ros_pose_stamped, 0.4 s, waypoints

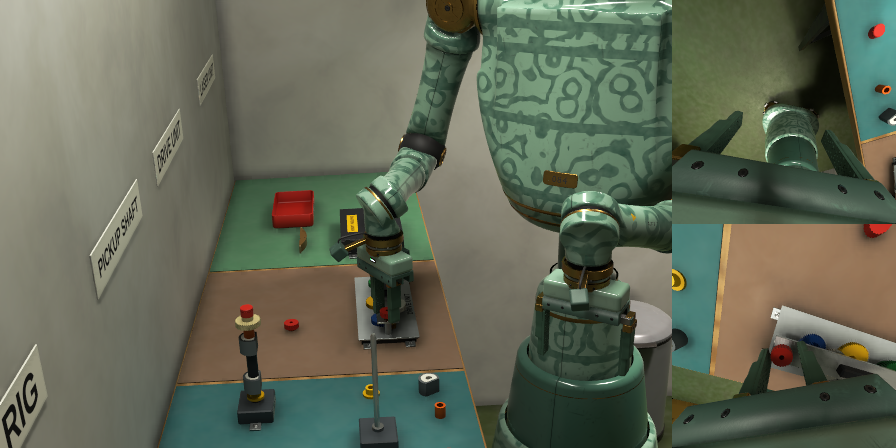R 303 -255 59, 1 1 -100, -41 -91 -1, 37. L 388 136 125, 0 0 -100, 0 -100 0, 110. Base. Camera 1497 508 808, -75 -54 -38, -57 82 -6
right_pose: {position: {x: 0.3032, y: -0.2549, z: 0.0595}, orientation: {x: -0.978, y: 0.208, z: -0.003, w: 0.004}}
right_gripper: {position: 0.0369}
left_pose: {position: {x: 0.3882, y: 0.1361, z: 0.1246}, orientation: {x: -1.000, y: 0.000, z: 0.000, w: 0.000}}
left_gripper: {position: 0.1100}
base: {forward: 0.0000, left: 0.0000, turn_left: 0.000}

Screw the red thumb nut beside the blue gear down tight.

right_pose: {position: {x: 0.3021, y: -0.2564, z: 0.0598}, orientation: {x: -0.964, y: -0.266, z: -0.002, w: 0.003}}
left_pose: {position: {x: 0.3883, y: 0.1362, z: 0.1247}, orientation: {x: -1.000, y: 0.000, z: 0.000, w: 0.000}}
base: {forward: 0.0000, left: -0.0001, turn_left: 0.000}
